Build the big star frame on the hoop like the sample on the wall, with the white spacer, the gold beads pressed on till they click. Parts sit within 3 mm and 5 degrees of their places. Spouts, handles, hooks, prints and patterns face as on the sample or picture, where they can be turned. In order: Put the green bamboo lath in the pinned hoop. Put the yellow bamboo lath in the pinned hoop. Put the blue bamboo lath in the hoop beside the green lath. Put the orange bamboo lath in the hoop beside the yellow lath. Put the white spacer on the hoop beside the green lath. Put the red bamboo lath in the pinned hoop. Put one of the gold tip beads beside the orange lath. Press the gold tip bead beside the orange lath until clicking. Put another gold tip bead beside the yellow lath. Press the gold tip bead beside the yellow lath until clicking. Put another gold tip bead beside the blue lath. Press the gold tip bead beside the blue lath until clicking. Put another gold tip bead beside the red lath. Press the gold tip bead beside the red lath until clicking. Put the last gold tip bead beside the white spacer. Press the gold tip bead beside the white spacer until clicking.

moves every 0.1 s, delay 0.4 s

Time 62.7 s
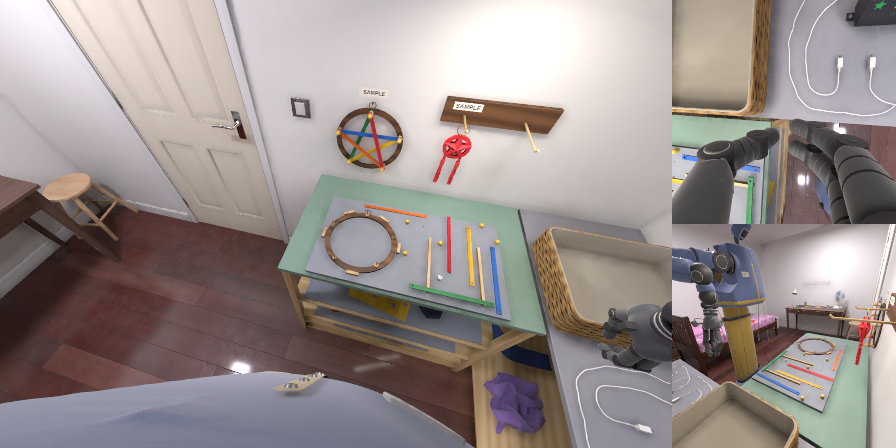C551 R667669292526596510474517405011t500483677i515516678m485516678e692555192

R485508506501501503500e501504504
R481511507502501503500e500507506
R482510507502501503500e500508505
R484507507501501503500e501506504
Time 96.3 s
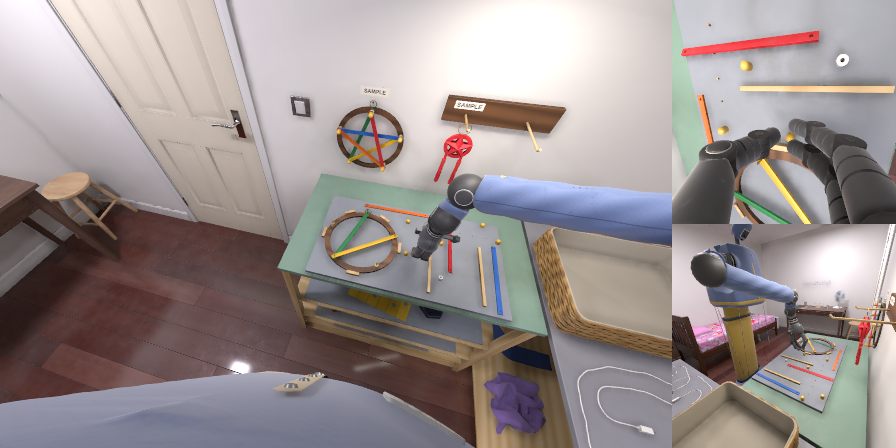C551 R577698380504596529465528411008t500484677i515515678m485515678e662579306

R524500488501517503500
R524500488501518503500
R524500487501518504500
R523501487501518504500
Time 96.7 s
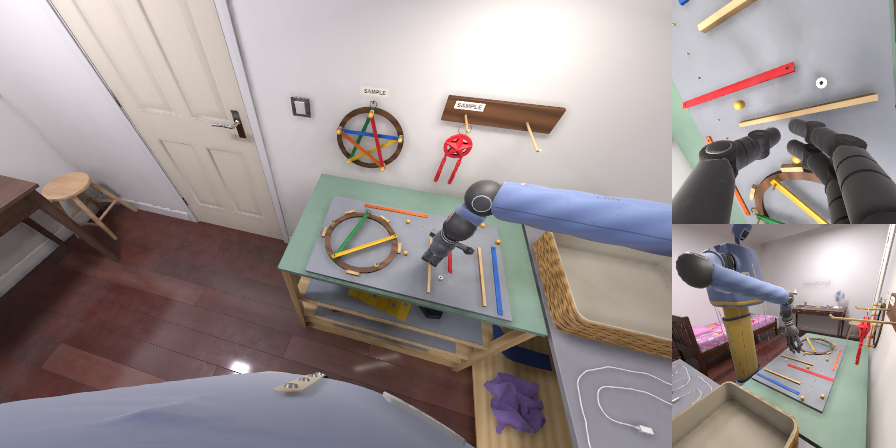C551 R588699374506596528440526424008t500484677i515515678m485515678e668579298

R523501487501518503500e512500478
R523500488501517503500e511498479
R524499488501517503500e512498477
R524500487501518503500e511500477
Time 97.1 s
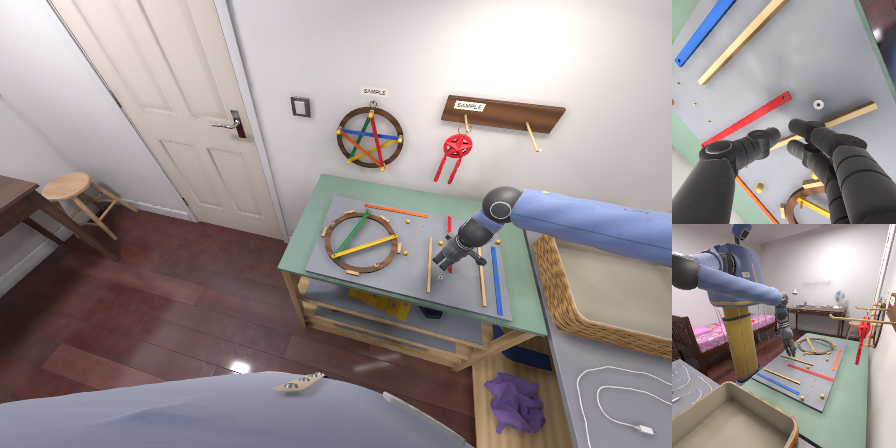C551 R599699369508596527421523443008t500484677i515515678m485515678e674580288

R524500487501518503500e511500476
R524500487501518503500e510499477
R524500487500518504500e509498478
R523500488499517504500
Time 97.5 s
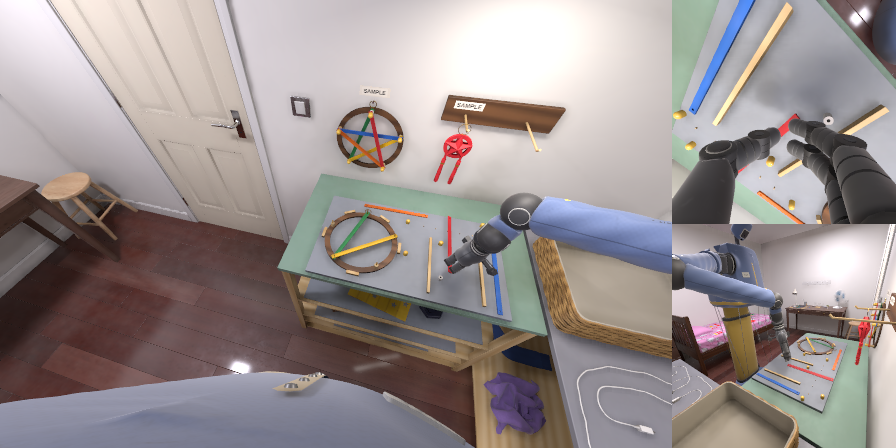C551 R610700364510596527408519466008t500484677i515515678m485515678e679579279

R523500489497516505500
R523500489494516506500
R524500489492515506500
R527500488491515506500
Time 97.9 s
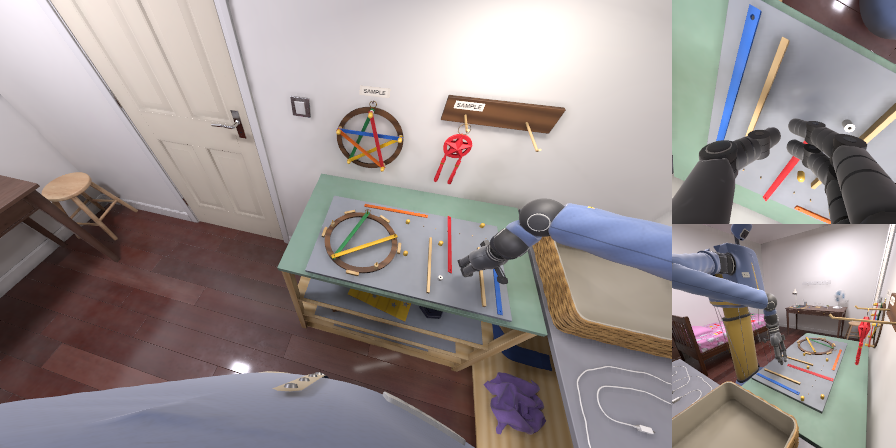C551 R620701359511596524401513492008t500484677i515515678m485515678e683579269

R531501486491513506500
R534503484490510506500e504495490
R526507487493506505500e502496495
R515510493496503502500e500503498
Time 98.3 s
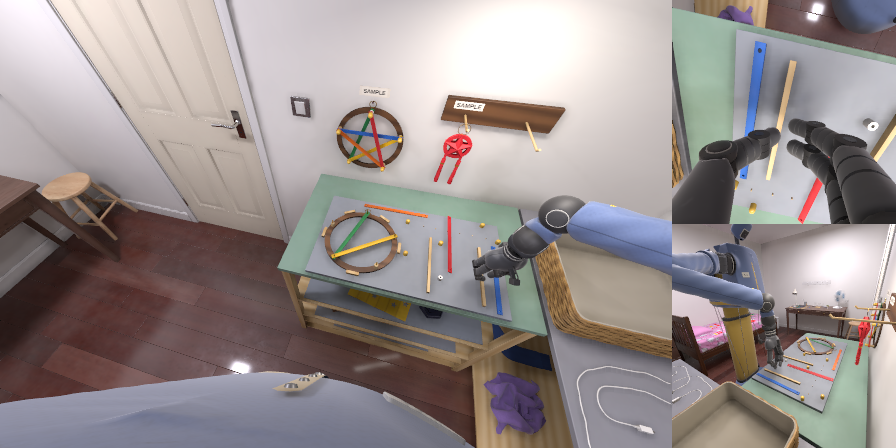C551 R631702354507599513401505515008t500484677i515515678m485515678e686578264

R505508497e499506500
Re499504501
hold
hold
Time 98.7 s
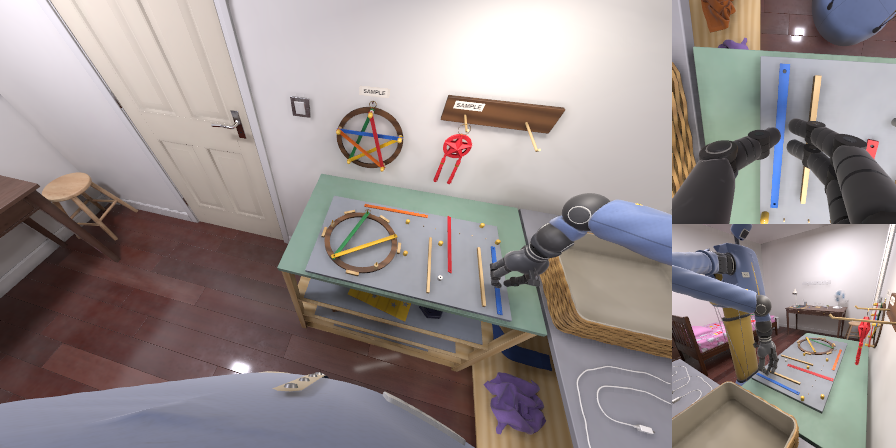C551 R643705348500600501404499527008t500484677i515515678m485515678e687576259

R498506497500501500500
R497514496
R497517497
R498514499
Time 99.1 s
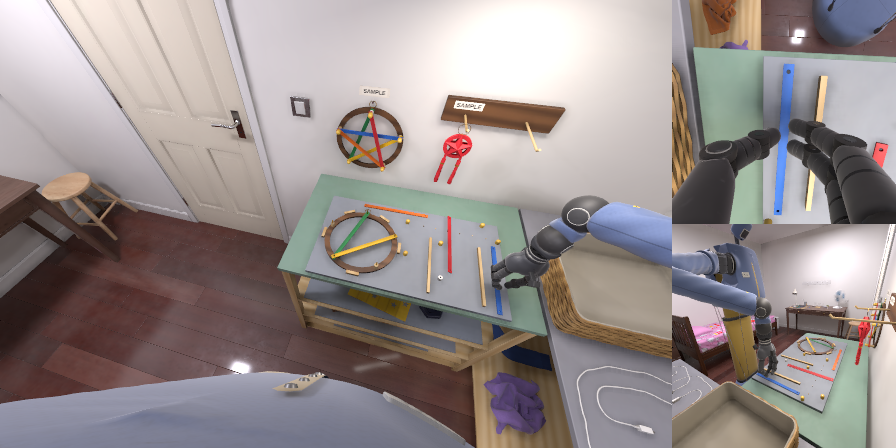C551 R644706348500600500404500528008t500484677i515515678m485515678e687577259

R499507499
R499501499
hold
hold
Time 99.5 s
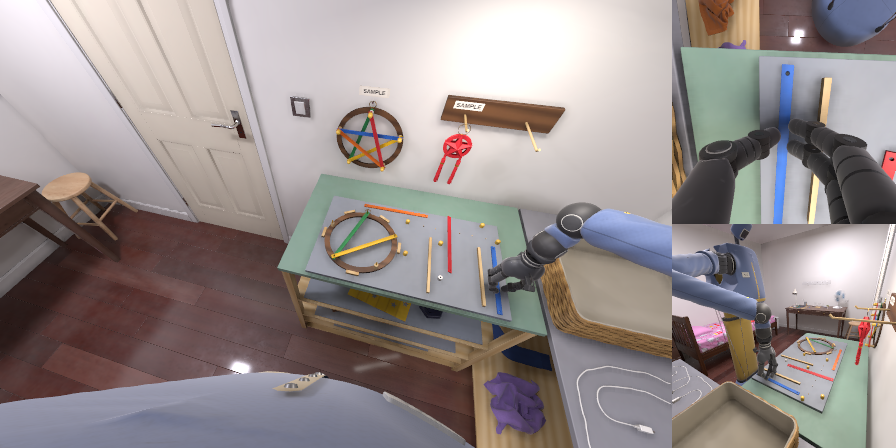C551 R644712347500600500404500528008t500484677i515515678m485515678e686579260

Rt500506500i500495500m500494500
hold
R498500500t500503500i500494500m500497500
Rt500505497i500496498m500495497
R499500499
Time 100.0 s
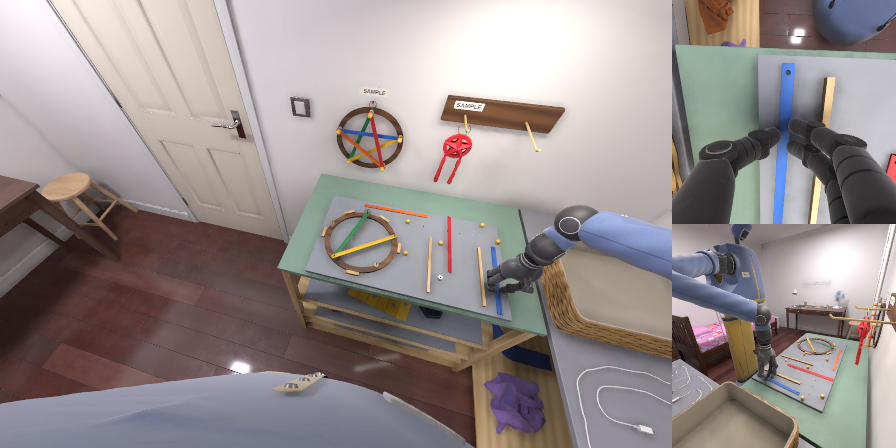C551 R644714347500600500404500528008t500484677i515515678m485515678e686581260

Rt500507497i500495498m500494498
Rt500505499
Rt500504499i500496499m500496499
Rt500505499i500496499m500495499
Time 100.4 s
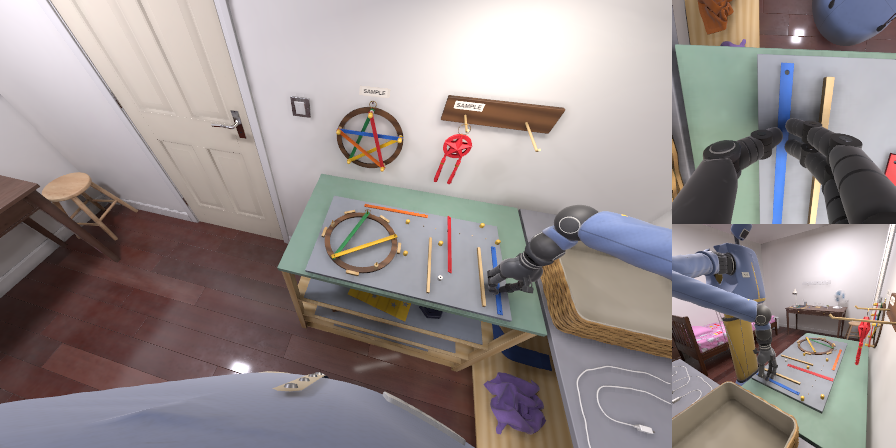C551 R644713347500600500404500528002t500487677i515511679m485512679e686581260

Rt500506498m500495498
Rt500506497i500495498m500494498
hold
R499497499t500508496i500494497m500493497
R499491499
R497482501t500509496i500493497m500492497
R492474503500499499500t500510496i500492497e501489504
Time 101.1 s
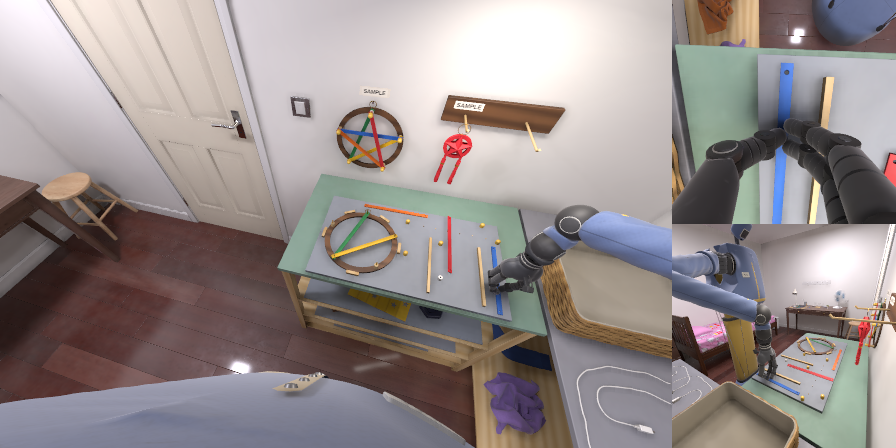C551 R644713347500600500404500528000t500491676i515509678m485509678e686580260

R481474509499496497500t500511495m500491496e497489517
R468480517499492496500t500512494i500491496m500490496
R459487523498488495500
R459492523498485493500t500513493i500490495m500489495e479492554
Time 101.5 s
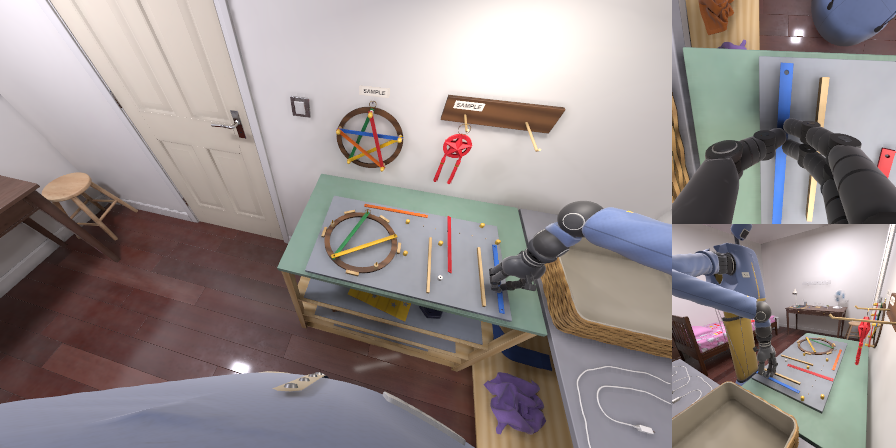C551 R643709347500600500404500528000t500491676i515509677m485509678e686579259

R461494522499483493500e477482556
R462494520500482495500t500515493i500489495m500488495e477480550
R463494518500482496500e478487542
R464494519500482496500t500516492i500488494m500487494e478491538
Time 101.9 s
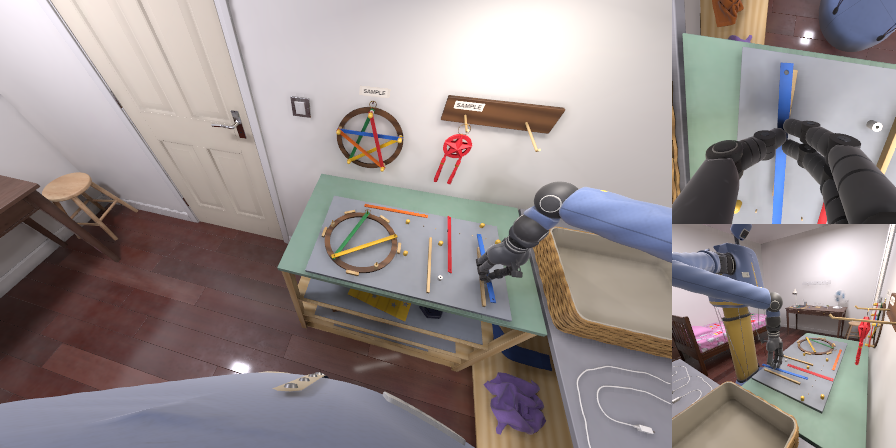C551 R630702355506600499401506515000t500491676i515509678m485508678e683577271

R463495519500482497500e476488538
R462495519501482498500t500517491i500486494m500486493e474487537
R462494520501482498500t500518490i500486493m500485493e476492532
R463494519501482497500e478497528
